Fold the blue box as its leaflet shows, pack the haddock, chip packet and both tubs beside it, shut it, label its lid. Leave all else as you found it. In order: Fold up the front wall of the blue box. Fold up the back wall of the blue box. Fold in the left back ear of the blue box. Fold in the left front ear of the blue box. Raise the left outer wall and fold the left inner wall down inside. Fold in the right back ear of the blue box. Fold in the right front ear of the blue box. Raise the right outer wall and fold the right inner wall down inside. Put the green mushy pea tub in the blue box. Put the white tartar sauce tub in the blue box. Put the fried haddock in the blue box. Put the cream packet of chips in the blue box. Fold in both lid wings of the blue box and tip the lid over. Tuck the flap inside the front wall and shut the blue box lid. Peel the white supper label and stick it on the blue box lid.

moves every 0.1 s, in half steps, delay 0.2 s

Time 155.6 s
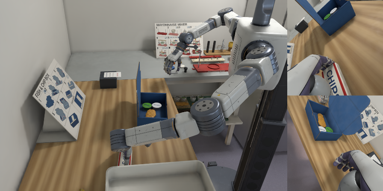C531 R556668609499600500423500436066t515506624i521588626m504588626r488588621l472590609e642592660 L489695442500600501499501400096t515516621i521392623m504394625r487394621l473401605e559615409

L500492503i500507503
L501480502500500500500
L500462500
L500456500
L499466498
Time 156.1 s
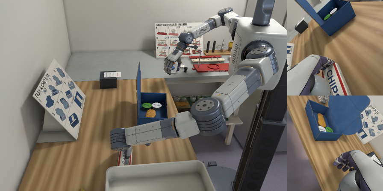C531 R556668609500600500423500436066t515506624i521588626m504588626r488588621l472590609e642592660 L489693442500600500499500400096t515516621i521391623m504394625r487394621l473401605e559613408

hold
Lt498490503i499509503m501504501r501504501
hold
hold
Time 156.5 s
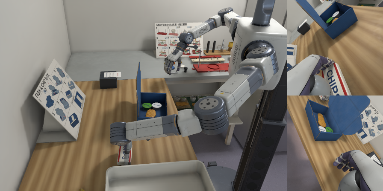C531 R556668609499600500423500436066t515506624i521588626m504588626r488588621l472590609e642592660 L489688442500600500499500400096t515516621i521391623m504394625r487394621l473401605e560612406

L503472503e502478490
L507428505i500506502
L529410520
L564432541500502500500
